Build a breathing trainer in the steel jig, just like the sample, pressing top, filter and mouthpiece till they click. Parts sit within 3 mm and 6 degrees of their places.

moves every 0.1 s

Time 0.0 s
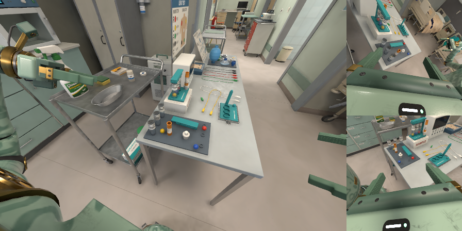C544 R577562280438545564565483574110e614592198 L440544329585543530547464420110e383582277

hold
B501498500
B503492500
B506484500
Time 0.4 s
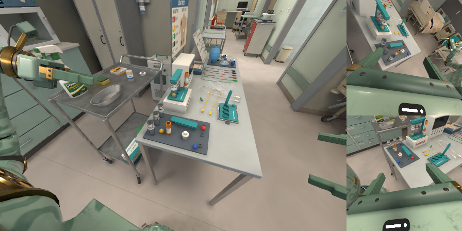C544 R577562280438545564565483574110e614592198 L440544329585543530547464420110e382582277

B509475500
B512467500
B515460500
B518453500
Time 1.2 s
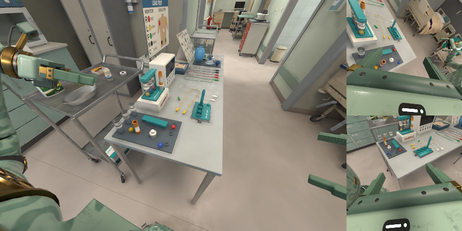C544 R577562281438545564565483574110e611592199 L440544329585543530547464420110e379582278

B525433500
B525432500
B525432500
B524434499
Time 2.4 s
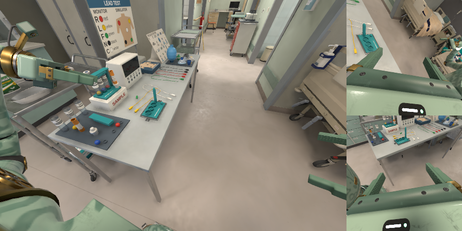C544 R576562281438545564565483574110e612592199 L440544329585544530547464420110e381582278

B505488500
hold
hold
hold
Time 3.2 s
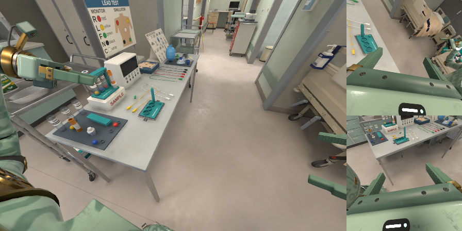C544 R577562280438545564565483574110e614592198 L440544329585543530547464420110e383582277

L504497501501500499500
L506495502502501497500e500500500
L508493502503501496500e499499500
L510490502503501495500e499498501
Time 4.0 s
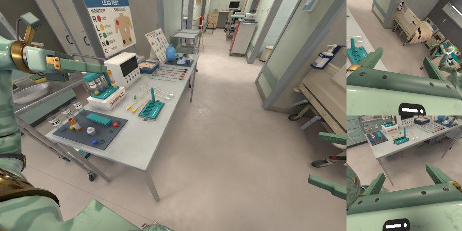C544 R577562280438545564565483574110e614592198 L449535332592527530538464415110e382580279

L520477501503502487500e500498503
L520475500502503485500e501498503
L520473499501503483500e501498503
L520470499500503481500e500498503
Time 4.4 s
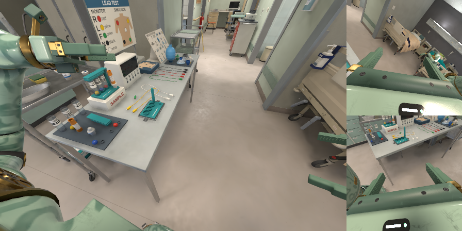C544 R577562281438545564565483574110e614592198 L458524332596506526526459413110e382578280

L518468499498502479500e500498503
L515466500497502477500e500497502
L512465501495502476500e501497503
L509465503492502475500e501497504
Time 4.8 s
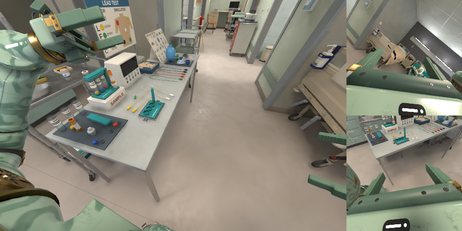C544 R577562281438545564565483574110e614592199 L465510333594477524509448415110e382577282

L505466506489502473500e501498504
L501469510487501473500e500498504
L496472515485499473500e500497503
L492477520482498472500e500497503
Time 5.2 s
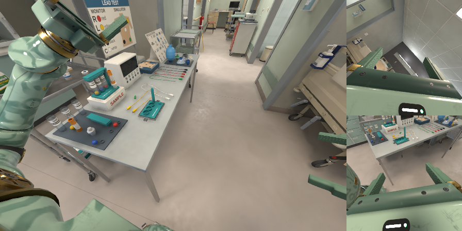C544 R577562281438545564565483574110e614592198 L464498338580448531485434427110e381574284

L488484525480497472500
L486493530478496473500
L484501534477495475500e499494503
L482510536475492477500e500495504
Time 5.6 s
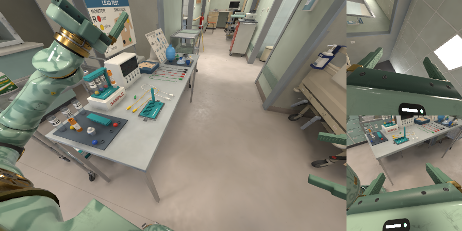C544 R577562281438545564565483574110e614592198 L458496351554435553461424448110e381572285

L482521539474489480500e500494505
L485532541473487484500
L486542541472484490500
L489553539470482499500e500487510
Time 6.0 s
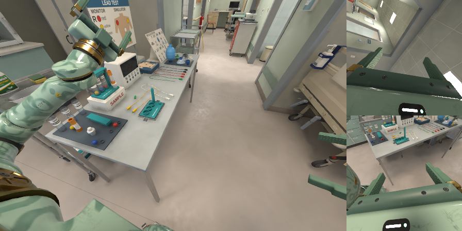C544 R577562280438545564565483574110e614592198 L452510368529454584453417471110e381569288

L492562534469481508500e501486511
L493567527469482516500
L492569518469484523500
L489568509469488528500e502483510
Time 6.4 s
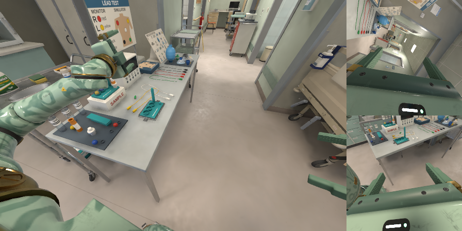C544 R577562281438545564565483574110e614592198 L449538378512500599480402503110e382564292

L486564501470491530500e500482508
L482559494471493531500e500483507
L479554488471496532500e501486506
L476548484472498531500e500487504
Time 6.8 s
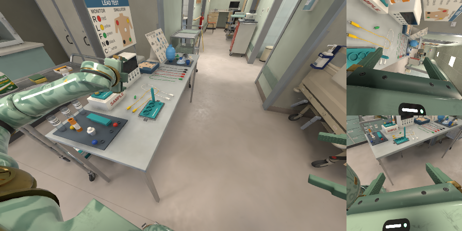C544 R577562280438545564565483574110e614592198 L442563375494543590522412543110e382557295

L474542481473500530500e498488502
L474535478475502528500e499491501
L474529478476503526500e499491501
L475523478478503523500e498491500
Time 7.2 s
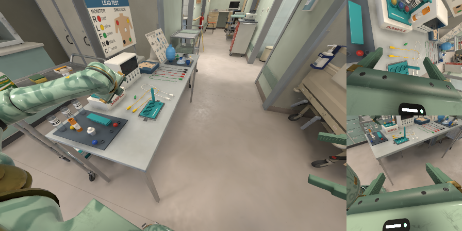C544 R577562281438545564565483574110e614592198 L431577366475566571553448567110e381552295

L477518480479504520500e499493500
L479515481481505518500e500494500
L482512483483505516500e499495500
L485509485486504513500e498496499
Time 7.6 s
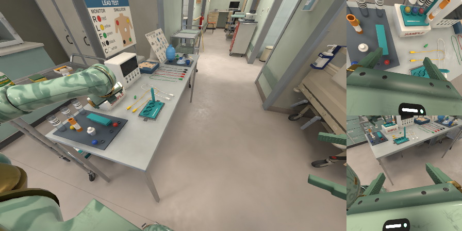C544 R577562280438545564565483574110e614592198 L423583358462574555568482571110e380549294

L487506488488503510500e500497500
L489504490490503508500e500497500
L492502493493502506500
L495501495495501503500
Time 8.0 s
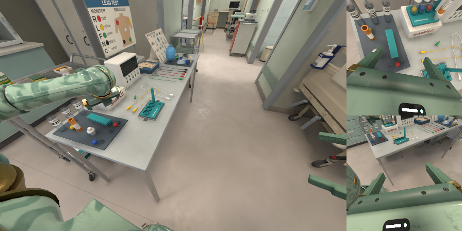C544 R576562280438545564565483574110e614592198 L419585355456576547571499570110e380547294

hold
hold
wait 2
L500501500500500501490
L500506499500499501500
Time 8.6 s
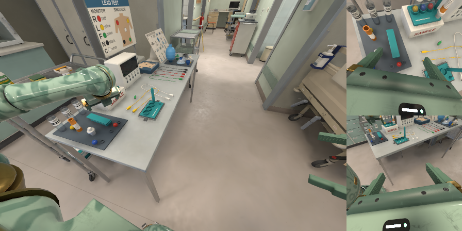C544 R577562280438545564565483574110e614592198 L419585354455577546572500570110e380547294

L501514498500497500463
L502526497501495500500
L502535496501493500473
L503540495500492500500
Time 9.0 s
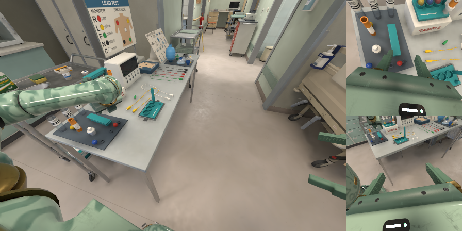C544 R577562280438545564565483574110e614592198 L419595353452576543567500575046e381551296

L502539495500492500490
L502531496500494500500
L501520497500496500500
L501509499
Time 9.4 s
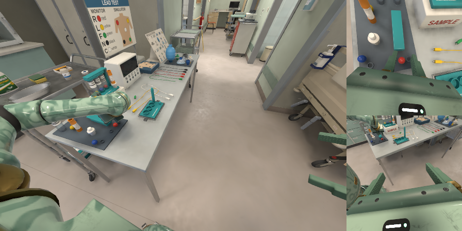C544 R577562280438545564565483574110e614592198 L420609352448576538559500581036e384557298

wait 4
L500499499
hold
hold
hold
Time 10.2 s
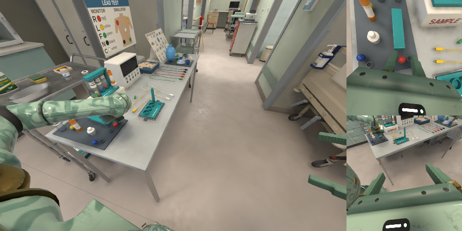C544 R577562280438545564565483574110e614592198 L420609352448576538559500581036e385557298

L500504500
L499510499
L499517499
L499520499
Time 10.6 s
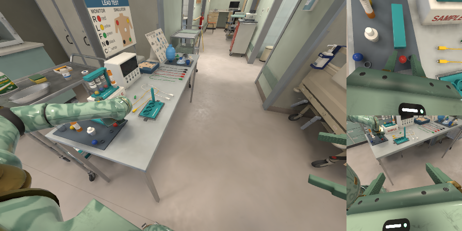C544 R577562280438545564565483574110e614592198 L420614352448576538559500581036e385559298

L500519499
L500514500
L500507500
hold
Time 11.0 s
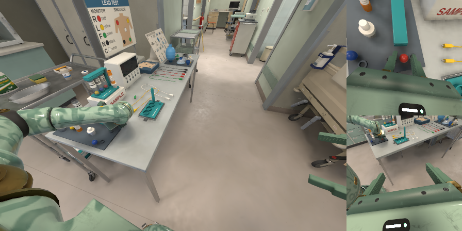C544 R577562280438545564565483574110e614592198 L420620352448576538559500581036e386561298

hold
L500499499501500500484
L500498500
L500492500
L501483501500501500496
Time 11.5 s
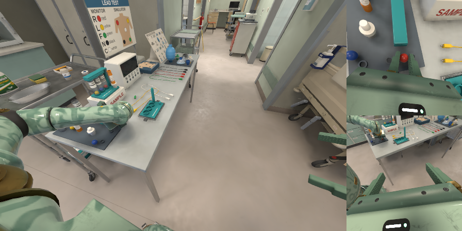C544 R577562280438545564565483574110e614592198 L420618352448576538559500581023e386561298

L509474508500505500500
L518471517500509500500
L527481527499514500500
L533493534500518500500
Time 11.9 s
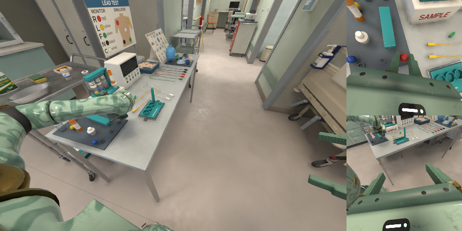C544 R576562280438545564565483574110e614592199 L427608358453577544568500573023e388560301

L536500536500520500500
L537500536501520500500
L537500535501520500500
L538501535501521500500
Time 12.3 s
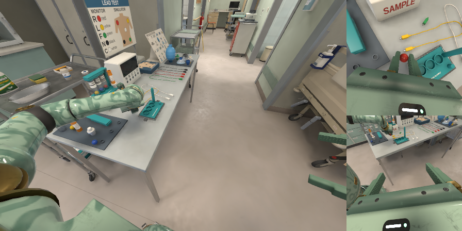C544 R576562280438545564565483574110e614592198 L442609374466576555586501551023e397565307

L538501535500521499500e520503513
L537501535500520499500
L535500533501519500500
L532500529501518500500
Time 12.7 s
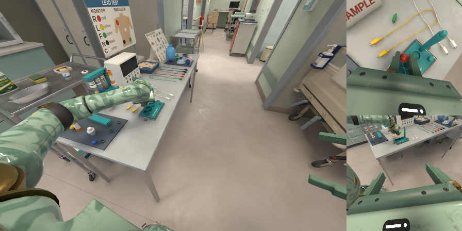C544 R576562280438545564565483574110e614592198 L457609389483577562597501525023e406567313

L524500522501514499500
L516500514501509499500
L508500506
L502500502500502500500
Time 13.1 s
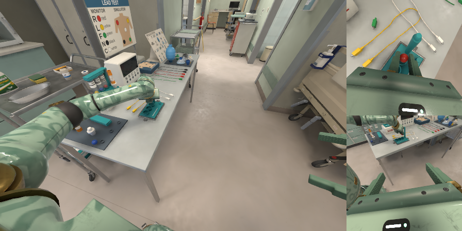C544 R576562280438545564565483574110e614592198 L464609395493576564599500511023e411567315

hold
hold
L499505499
L499511499
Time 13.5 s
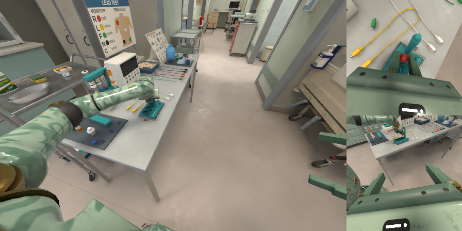C544 R576562280438545564565483574110e614592198 L464610396493576564599500511023e411567315

L499514499
L499514499
L499508499
L500502499500500500510
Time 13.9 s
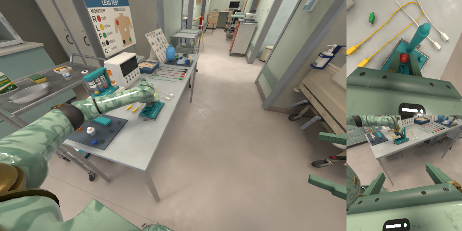C544 R576562280438545564565483574110e614592198 L464615395493576564599500511023e411569314

L500500499500500500508
hold
hold
hold
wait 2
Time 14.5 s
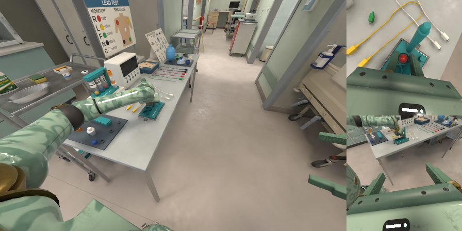C544 R576562280438545564565483574110e614592198 L464615395493576564599500511031e411569314

L500492500
L497485499
L485480494499499500500
L471480487498499500503
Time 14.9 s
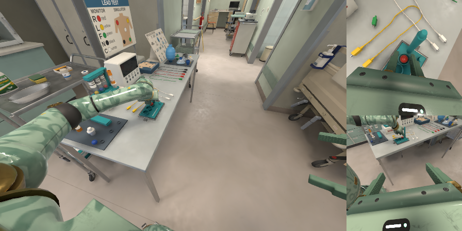C544 R576562280438545564565483574110e614592198 L461610394493577564599500511031e408567314

L458483483
L451488480498500499500
L448490479497500499500
L447489478497500500500
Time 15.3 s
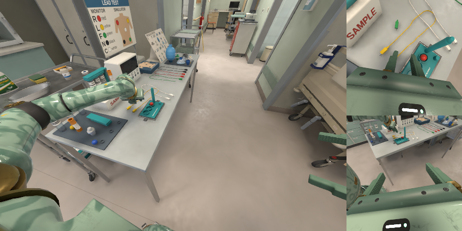C544 R577562280438545564565483574110e614592198 L443604386493578562599500511034e392559305

L447489478497500500500
L448490479496500500504
L448490479
L447489478497499500503
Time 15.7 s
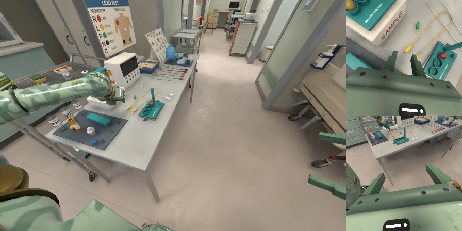C544 R577562280438545564565483574110e614592198 L421600378493580559599500511038e377547291

L447489478497499499500
L448489478497500499500
L449489478497500500500
L449489478496500500503e490472465
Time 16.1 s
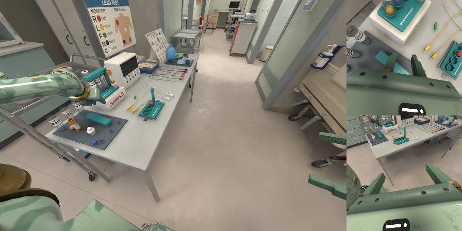C544 R577562280438545564565483574110e614592198 L399595368494583556599500512038e370533275

L448489479e493477467
L448489479497499499500e495480469
L448490479497499500500e497483472
L449490479497500500500e498487475
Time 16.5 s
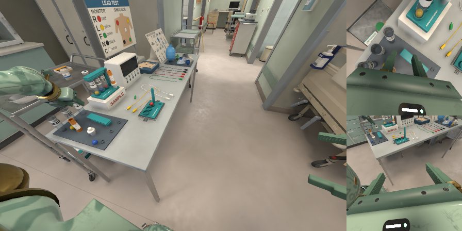C544 R577562281438545564565483574110e614592198 L378591360494585553599500512041e368524262

L453493480497500500500e499492479
L459497483498500500503
L474505489498500500500
L488511495
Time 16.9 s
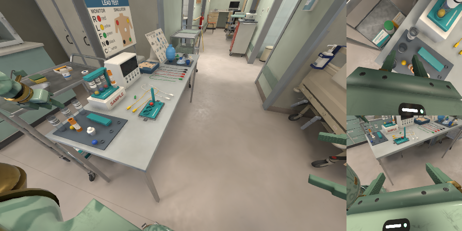C544 R577562280438545564565483574110e614592199 L361590353494586550599500512044e367522255

L497509498
hold
hold
L500500500
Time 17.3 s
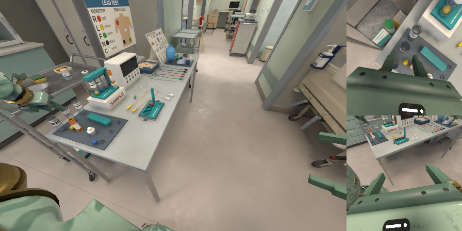C544 R576562280438545564565483574110e614592199 L360592352494587550599500512044e367523256

hold
hold
hold
L500504502
L500510505
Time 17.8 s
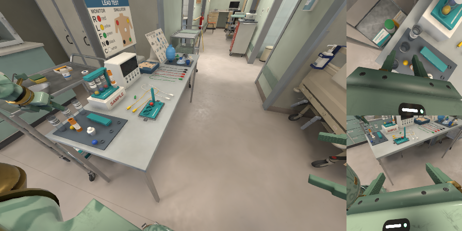C544 R576562280438545564565483574110e614592199 L360593353494587550599500512044e367523256

L499517509
L498521512
L499523513
L499523513
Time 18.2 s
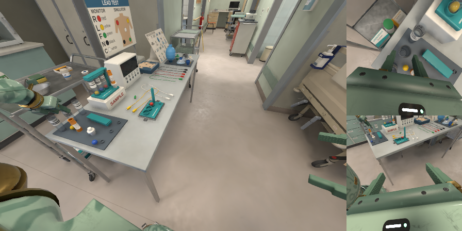C544 R577562280438545564565483574110e614592198 L360602357494587549599500512044e367527262

L499519511
L499513507
L499506503
hold
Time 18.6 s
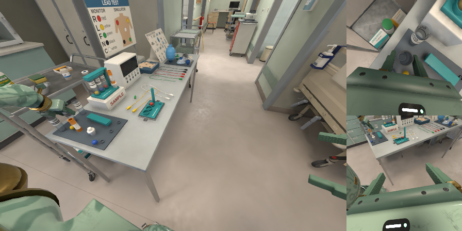C544 R577562280438545564565483574110e614592198 L359608361494587549599500512044e368531267

hold
hold
L500500500500500500460
L500500500500500500460
L500500500500500500469
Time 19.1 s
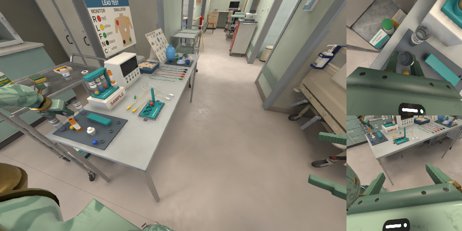C544 R577562280438545564565483574110e614592198 L359608361494587550599500512031e368531267

hold
L500496500
L500489500
L504478501
L511468502501500500500
